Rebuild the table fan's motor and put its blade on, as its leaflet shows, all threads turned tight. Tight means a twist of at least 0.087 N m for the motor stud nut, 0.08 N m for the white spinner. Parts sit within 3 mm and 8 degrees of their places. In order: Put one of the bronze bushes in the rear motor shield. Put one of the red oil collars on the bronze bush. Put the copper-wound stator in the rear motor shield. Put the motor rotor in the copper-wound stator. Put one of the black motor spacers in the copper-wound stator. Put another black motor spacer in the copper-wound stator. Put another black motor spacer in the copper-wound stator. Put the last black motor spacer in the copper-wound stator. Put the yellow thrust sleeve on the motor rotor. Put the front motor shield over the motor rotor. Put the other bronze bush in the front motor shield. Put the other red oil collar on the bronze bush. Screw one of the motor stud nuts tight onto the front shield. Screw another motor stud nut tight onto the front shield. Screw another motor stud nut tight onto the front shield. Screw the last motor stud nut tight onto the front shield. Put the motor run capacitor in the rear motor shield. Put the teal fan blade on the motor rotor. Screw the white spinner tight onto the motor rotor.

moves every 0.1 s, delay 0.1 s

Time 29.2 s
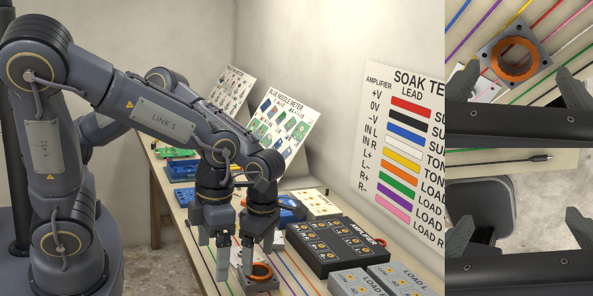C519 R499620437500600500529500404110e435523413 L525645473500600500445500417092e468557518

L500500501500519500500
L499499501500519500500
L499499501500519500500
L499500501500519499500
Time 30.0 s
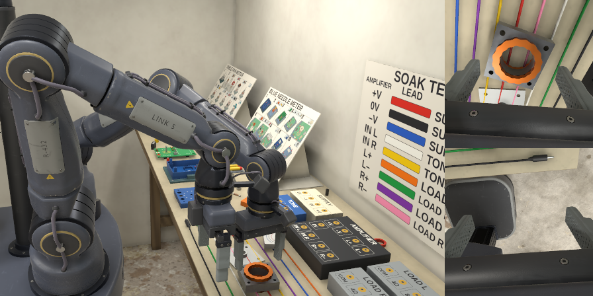C519 R499620437500600500529500404110e435523413 L525645473500600500408500460092e470559522

L500504501500515500500
L500512501500509500500
L500519501
L499522501
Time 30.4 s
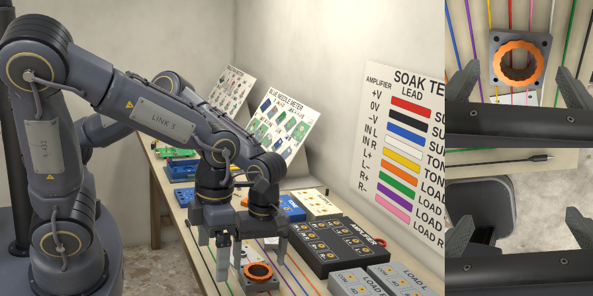C519 R499620437500600500529500404110e435523413 L526648473500600500402500480092e472561523

L499519501500500499500
L499512501
hold
hold
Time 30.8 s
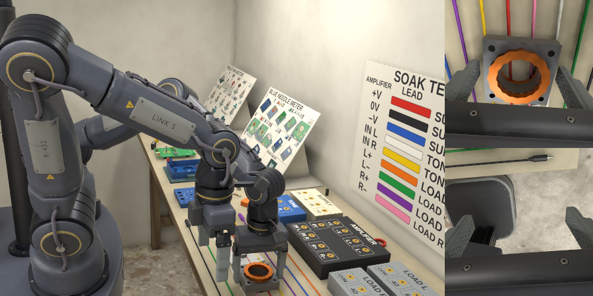C519 R499620437500600500529500404110e435523413 L526656473500600500402500481092e474564522

L498499501500500500460
L498499500500500500460
L499499500500500500460
hold
hold
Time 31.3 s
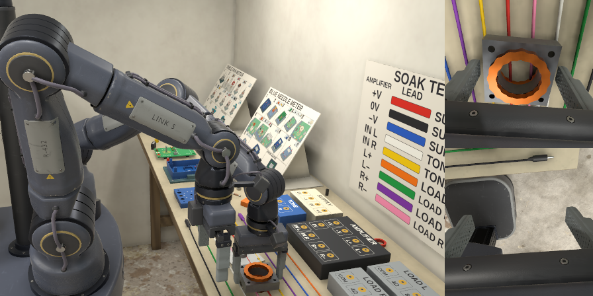C519 R499620437500600500529500404110e435523413 L526656473500600500402500481083e474564522

L499499501500500500460
L499499501500500500490
L499499501500500500490
L499499501500500500490
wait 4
L499482501
L499465502
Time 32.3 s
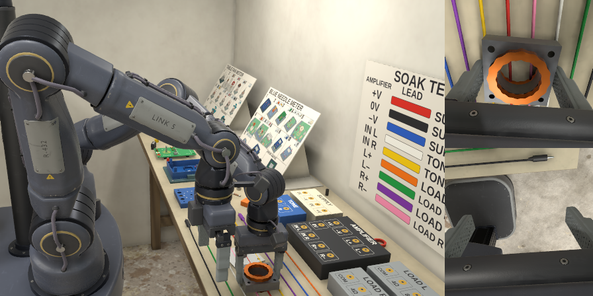C519 R499620437500600500529500404110e435523413 L526656474500600501402500481078e474564522

L497452506499497499500
L492451515499494499500
L488460529500490500500e485472527
L483473540500486500500
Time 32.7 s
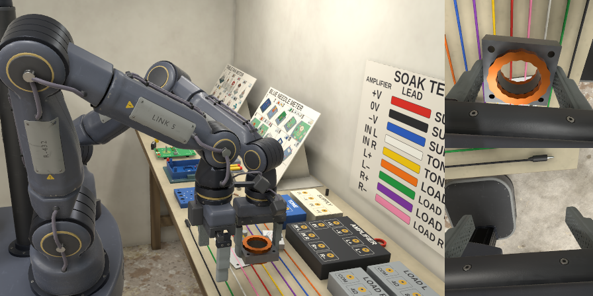C519 R499620437500600500529500404110e435523413 L524638478501600500403501475078e469555526

L481485546500484500500
L480488546500485500500
L480489547500485500500
L480489548500484500500
